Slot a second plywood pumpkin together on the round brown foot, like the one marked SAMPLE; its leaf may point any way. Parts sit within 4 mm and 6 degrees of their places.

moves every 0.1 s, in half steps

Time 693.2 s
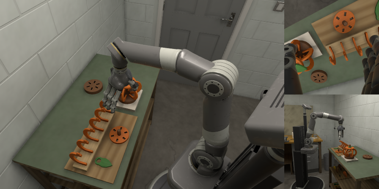C546 R483673413500600500432500427152t500408676i530590678m500590678r470590678e565594360

hold
Ri500503499r500503499
Ri500513494r500513494
Ri500520490r500520490
Ri500528483r500528483
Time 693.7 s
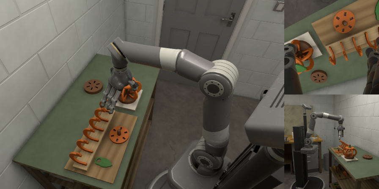C546 R483673413500600500432500427152t500408676i530606671m500590678r470606671e565594360

Ri500522485r500522485
Ri500512491r500512491
Ri500506495r500506495
Ri500503497r500503497
hold
Ri500502498r500502498
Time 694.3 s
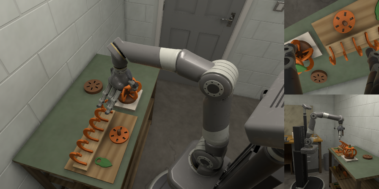C546 R483673413500600500432500427152t500407676i530622660m500590678r470622660e565594360

Ri500504496r500504496
Re498490500
R500502500i500504496r500504496e498482500
Ri500504496r500504496e498480502
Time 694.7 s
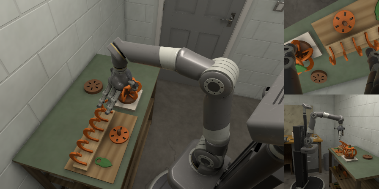C546 R483674413500600500432500427152t500407676i530622659m500590678r470622659e565592360

Re498480502
Re498476502
Re496470503
Re496468503
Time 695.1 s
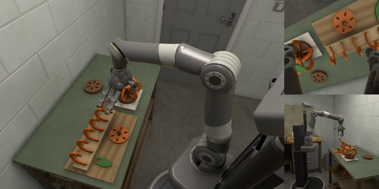C546 R483674413500600500432500427152t500407676i530622659m500590678r470622659e564587361

Re494466503
Re494464503
Re495462505
Re493462505
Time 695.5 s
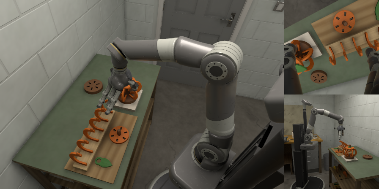C546 R483674413500600500432500427152t500407676i530622659m500590678r470622659e563579362

Re491462506
Re491462506
Re491462506
Re491464508
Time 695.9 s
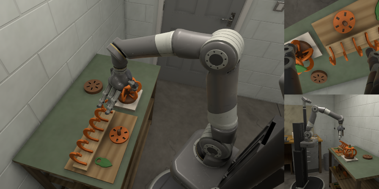C546 R483674413500600500432500427152t500407676i530622659m500590678r470622659e561570363

Re491464508
Re489464508
Re489464508
Re487466509
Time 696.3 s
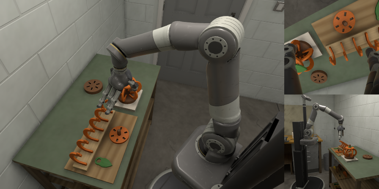C546 R483674413500600500432500427152t500407676i530622659m500590678r470622659e558562365

Re487466509
Re489470508
Re491476506
R500498500e493480505
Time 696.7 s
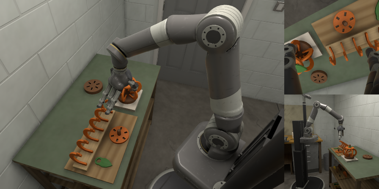C546 R483674413500600500432500427152t500407676i530622659m500590678r470622659e555556367

Re494484503
hold
R502498500e498492502
Re498492502
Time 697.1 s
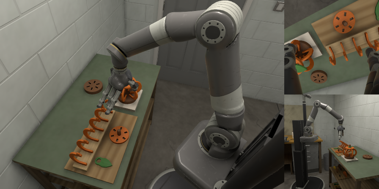C546 R483673413500600500432500427152t500407676i530622659m500590678r470622659e554553368

hold
hold
hold
hold
B500500496
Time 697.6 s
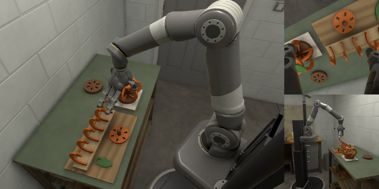C546 R483673413500600500432500427152t500407676i530622659m500590678r470622659e554553368

B500500489
B500500481
B500500472
B500500464
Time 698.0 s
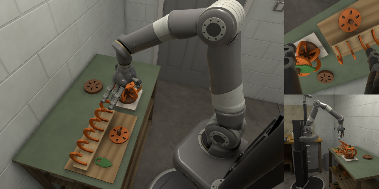C546 R488673421500600500427500432152t500407676i530622659m500590678r470622659e556553370

R500500502 B500500457
B500500451
R502500502 B500500444
B500500438
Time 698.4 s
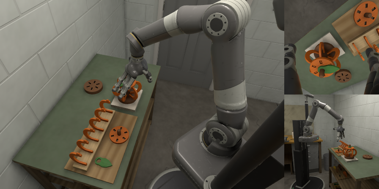C546 R504674437500600500417500444152t500407676i530622659m500590678r470622659e561553376

B500500434
B500500430
R500498500 B500500426
B500500422
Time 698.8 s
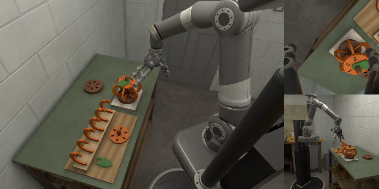C546 R528673455500600500407500464152t500407676i530622659m500590678r470622659e571553383

B500500421
R502500500 B500500420
B500500420
B500500420
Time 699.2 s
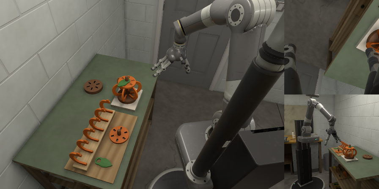C546 R560673468500600500401500489152t500407676i530622659m500590678r470622659e583553387

B500500422
B500500425
B500500428
B500500432
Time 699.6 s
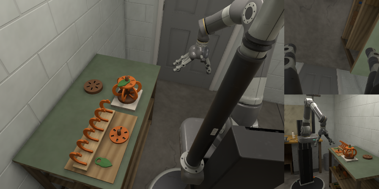C546 R592673473500600500401500512152t500407676i530622659m500590678r470622659e595553389

B500500437
B500500443
R498500500 B500500448
B500500455
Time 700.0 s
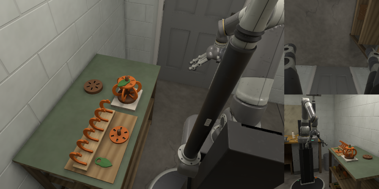C546 R615673472500600500404500529152t500407676i530622659m500590678r470622659e605553388

B500500462
B500500470
B500500478
R498500500 B500500486
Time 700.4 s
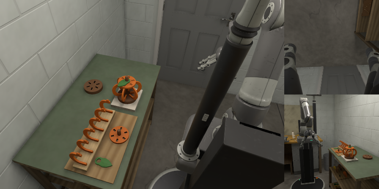C546 R627673470500600500407500537152t500407676i530622659m500590678r470622659e610553387

hold
R498498500 B501500504
B504500512
B508500521
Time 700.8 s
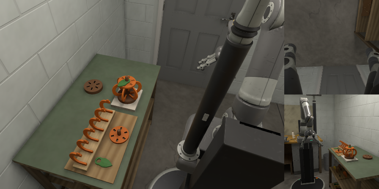C546 R624673471500600500406500535152t500407676i530622659m500590678r470622659e610553388

R498502502 B511500530
B513500539
B516501546
B519501553
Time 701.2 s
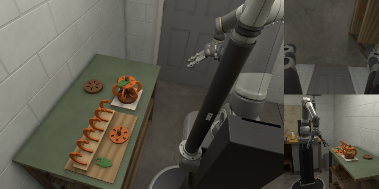C546 R608673480500600500403500523152t500407676i530622659m500590678r470622659e605553395

B521501558
R500500500 B523501564
R498500498 B524502569
B526502574
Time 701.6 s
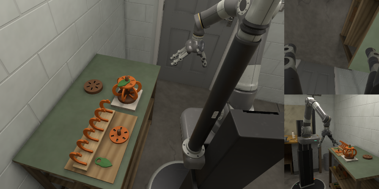C546 R581673490500600500400500502152t500407676i530622659m500590678r470622659e597553405

R498500500 B527502575
B528502577
B528502579
B528502578
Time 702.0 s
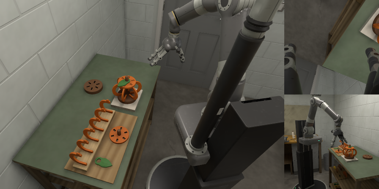C546 R548673494500600500402500478152t500407676i530622659m500590678r470622659e583553415

B528502577
B527502575
B526502573
B525502568
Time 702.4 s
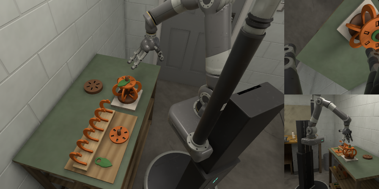C546 R516673490500600500410500456152t500407676i530622659m500590678r470622659e568553422

B523502563
B521502558
B518501551
B516501543
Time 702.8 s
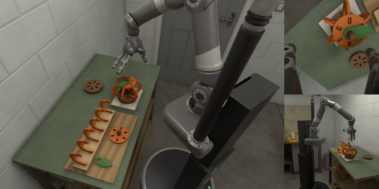C546 R493673483500600500419500441152t500407676i530622659m500590678r470622659e556553425

B513501537
R502500502 B510501529
B507501520
B504501512
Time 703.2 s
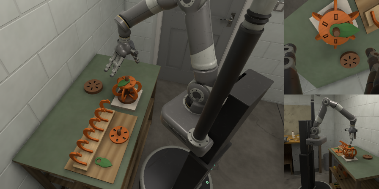C546 R483673478500600500424500435152t500407676i530622659m500590678r470622659e550553425

R502498502
hold
hold
hold
Rt500502500i500503497m500498500r500503497 B500500500
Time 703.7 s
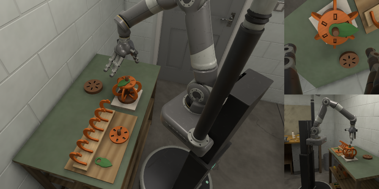C546 R483673478500600500424500435152t500407676i530622659m500590678r470622659e549553425

R499500496t500511500m500489500
R492500481500498500500t500512500m500488500
R485502462500494502500t500511499m500489499
R473504436503490504500t500508499m500490499
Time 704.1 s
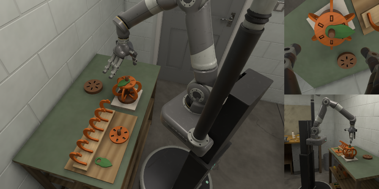C546 R482674474499600500426500433135t500419676i530621660m500577678r470621660e550552424

R463504411503488504500t500507500m500489500
R455504394503486504500t500506500m500488500
R454506389501484504500t500507500m500488500
R454506387501484504500t500507500m500488500
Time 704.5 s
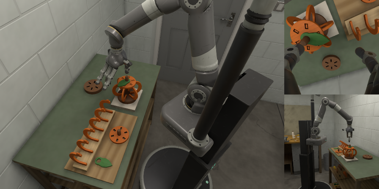C546 R472675452497600502433499426113t500427676i530621660m500563678r470621660e550551417

R454506387501486504500t500508500m500488500
R454506387501486504500t500508499m500488500
R454508389501484506500t500509499m500488500
R452506389501484506500t500509500m500488500
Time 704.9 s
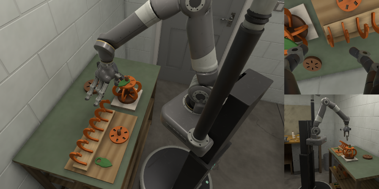C546 R462676426493600503442499418090t500436676i530621660m500549678r470621660e547551412

R454506387499484504500t500510500m500488500
R452506387499484506500t500510500m500488500
R452506389499484506500t500510500m500488500
R454506389501484506500t500511500m500488500
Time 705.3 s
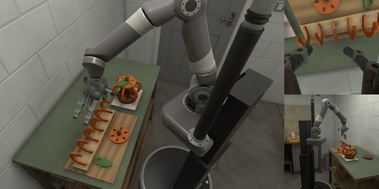C546 R451678401490599502453497412065t500446676i530621660m500535678r470621660e539553408

R454506389501484506500t500512500m500488500
R454506387499484506500t500512500m500490500
R454510387499484506500t500512500m500495500
R454518389499484506500t500512500m500497500
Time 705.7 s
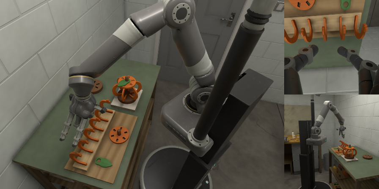C546 R441680375486599502464497407040t500459676i530621660m500523678r470621660e529558401

R455530393499486504500t500512500e447534457
R460544408499488504500t500512500
R470554426499488506500t500502499m500495499
R482552459t500509497i500501499m500483494r500501499
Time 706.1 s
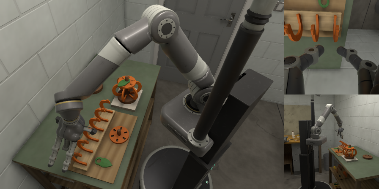C546 R432689354483599500473496404026t500471676i530621660m500521678r470621660e517567392

R492542481498496502500t500505500i500504497m500501500r500504497
R497526496t500510498i500502498m500490496r500502498
R500512500t500500501i500504496m500509503r500504496
R500504502t500500501
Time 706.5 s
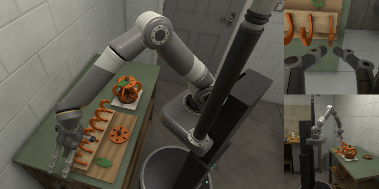C546 R431695351483598500475495403011t500478674i530623659m500513675r470623659e513570390

hold
hold
hold
R500502502
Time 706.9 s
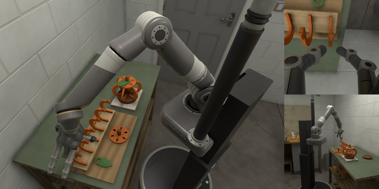C546 R431696351482598499475495403021t500476676i530625657m500521678r470625657e513570391

R500508502
R500522502
R500532500
R500536500
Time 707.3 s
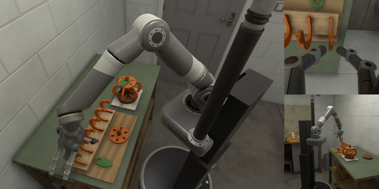C546 R431701351482598499475495403021t500477676i530625657m500521678r470625657e511572390

R500534502t500504500m500496500
R500524502t500505500m500495500
R502512500m500495500
Rt500505500m500495500
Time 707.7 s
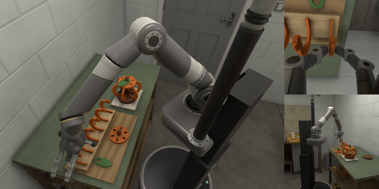C546 R431706352482598499475495403012t500481676i530625657m500516678r470625657e509574389

R500500500t500505500m500495500
Rt500505500m500495500
Rt500505500m500495500
R500498500t500502499i500499501m500494498r500499501
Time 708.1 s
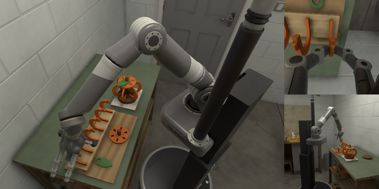C546 R431706352482598499475495403006t500485676i530625657m500513679r470625657e509574389

R500490500t500507497i500494505m500487494r500494505
R500476502t500512494i500493506m500480489r500493506
R500446502500502500500i500492506m500480490r500492506
R501416506500506500500t500513494i500492506m500480490r500492506
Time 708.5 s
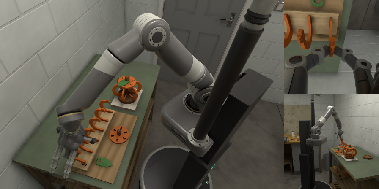C546 R430697352482598500474495404003t500485675i530617663m500512678r470617663e512571390

R500400520500520500500i500492506m500480491r500492506
R499396537500538500500i500492505r500492505
R495396560500560500500i500492505r500492505
R493404579500578500500i500492505r500492505
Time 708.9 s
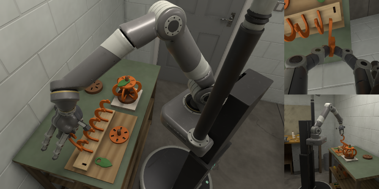C546 R430674362482598506442494419003t500485675i530607670m500512678r470607670e523563392

R492430587500588498500i500492505r500492505
R491458591502594498500i500492505r500492505
R489482594502594500500i500492504r500492504
R490496596502594500500
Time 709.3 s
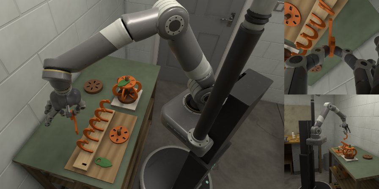C546 R428666383490598515403494477003t500485675i530598675m500512678r470598675e525561393

R490500596502594500500
R490502596502594500500
R491502593502592500500i500498501r500498501
R492500595502592500500
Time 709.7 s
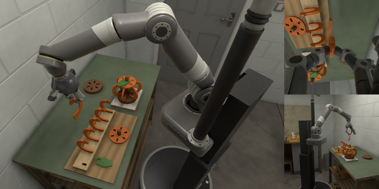C546 R426666404504598519413494548003t500485675i530595676m500512678r470595676e518566394

R492500595502592500500
R490500596502592500500
R490500596500592500500
R492500597500592500500
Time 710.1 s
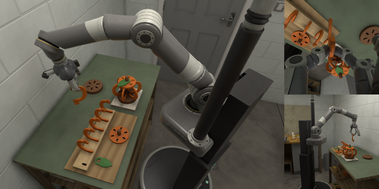C546 R424666425516598512468494594003t500485675i530594677m500512678r470594677e509573399

R492500597500592500500
R492500597500592500500
R492502597502592500500
R494506597500590500500
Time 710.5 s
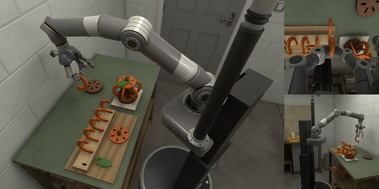C546 R422666450520598497547494588003t500485675i530594677m500512678r470594677e499587414

R494522595500590500500
R494540597500592500500
R494564597500592500500
R496580594500592500500
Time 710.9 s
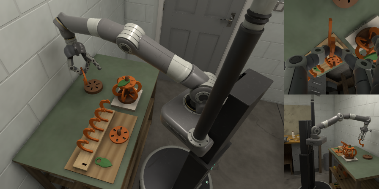C546 R421677468515598485590492543003t500485675i530594677m500512678r470594677e494598425

R497590588500584502500
R497590578500574502500
R496582556500554502500
R497568535502532502500
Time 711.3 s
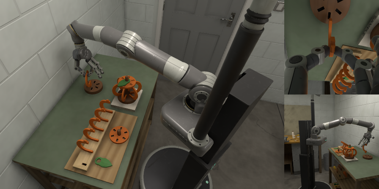C546 R420696483507598479600492494003t500485675i530594677m500512678r470594677e492612437

R497542515503514504500
R499520504501504504500
hold
hold
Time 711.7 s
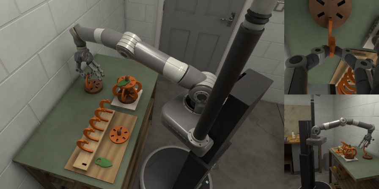C546 R419700484504598479599493490003t500485675i530594677m500512678r470594677e492614438

R500500498
hold
hold
R500504500
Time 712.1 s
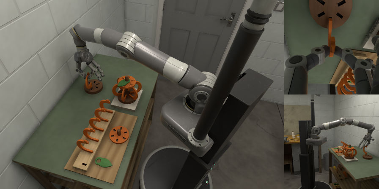C546 R419700484504598479599494491003t500485675i530594677m500512678r470594677e492613438

R500508500
R502508500500500498500
R502510500
R500514500
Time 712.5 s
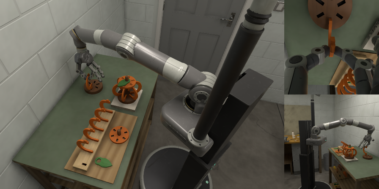C546 R420703484505598479599493491003t500485675i530594677m500512678r470594677e492615438

R500518500
R500522500
R500522500
R500518502
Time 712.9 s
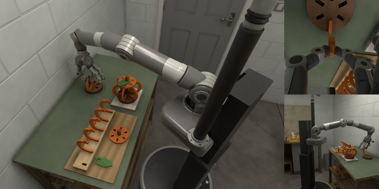C546 R419707484505598479599493491003t500485675i530594677m500512678r470594677e491617438

R500510500t500509496m500484493
Rt500503499m500495498
R502500500t500499500m500501500
Rt500498500m500502500
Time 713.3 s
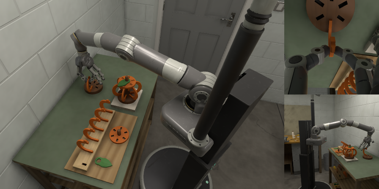C546 R420708484505598479599493491006t500484675i530594677m500514678r470594677e491618438

Rt500497500m500503500
R500500500t500496500m500503500
Rt500493500i500515492m500507500r500515492
Rt500495500i500517491r500517491
